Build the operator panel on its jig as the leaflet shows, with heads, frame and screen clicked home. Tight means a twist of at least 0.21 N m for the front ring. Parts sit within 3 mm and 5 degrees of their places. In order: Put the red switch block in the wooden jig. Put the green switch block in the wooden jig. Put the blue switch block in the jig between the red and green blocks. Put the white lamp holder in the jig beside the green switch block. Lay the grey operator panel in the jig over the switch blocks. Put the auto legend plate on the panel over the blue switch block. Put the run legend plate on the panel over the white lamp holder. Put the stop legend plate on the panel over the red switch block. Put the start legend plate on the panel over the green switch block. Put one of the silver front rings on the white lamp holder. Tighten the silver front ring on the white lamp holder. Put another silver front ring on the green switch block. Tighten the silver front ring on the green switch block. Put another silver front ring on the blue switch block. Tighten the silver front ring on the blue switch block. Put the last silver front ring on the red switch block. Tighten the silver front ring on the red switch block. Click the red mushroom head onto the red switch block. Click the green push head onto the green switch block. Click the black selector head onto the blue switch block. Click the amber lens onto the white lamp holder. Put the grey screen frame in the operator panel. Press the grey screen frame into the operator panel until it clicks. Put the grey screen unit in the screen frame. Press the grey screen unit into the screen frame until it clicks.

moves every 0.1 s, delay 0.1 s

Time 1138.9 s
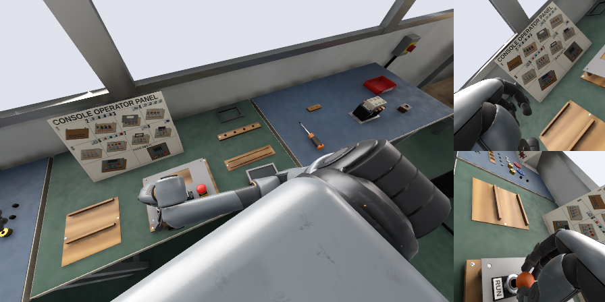C558 R434652290499600501405498530019t517529623i525566625m506565624r486543556e548616295 L366606258500600501513501401019t518479608i526430609m506456575r487460567e402512165 E467557

hold
hold
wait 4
R501500501
hold
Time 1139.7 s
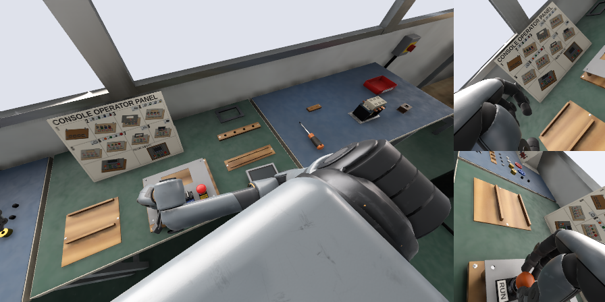C558 R433653289498600501405498530019t517529623i525566625m506565624r486543556e547617294 L366606258500600501513501401019t518479608i526430609m506456575r487460567e402512164 E467557

hold
hold
R500501499
R500502499
R501503499
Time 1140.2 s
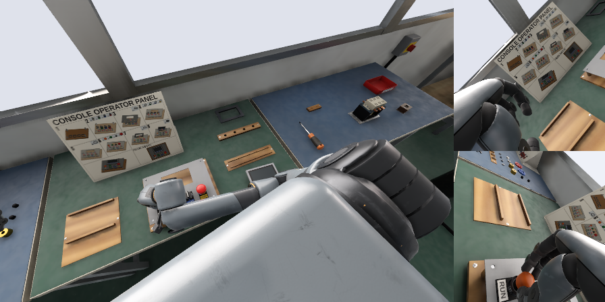C558 R434653289498600501405498530019t517529623i525566625m506565624r486543556e547617294 L366606258500600501513501401019t518479608i526430609m506456575r487460567e402512164 E467557

R501503500
R500503500
R500502500
R500503500
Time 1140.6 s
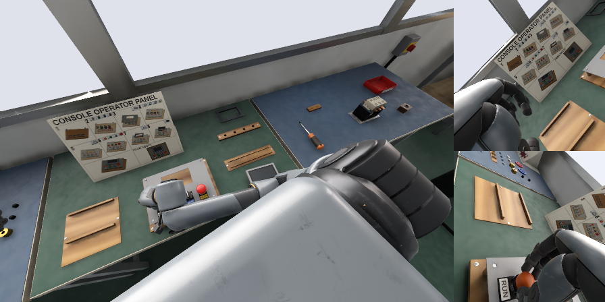C558 R434655289498600501405498530019t517529623i525566625m506565624r486543556e547617293 L366606258500600501513501401019t518479608i526430609m506456575r487460567e402512164 E467557

R500504500
R500504500
R501503500
R501502500
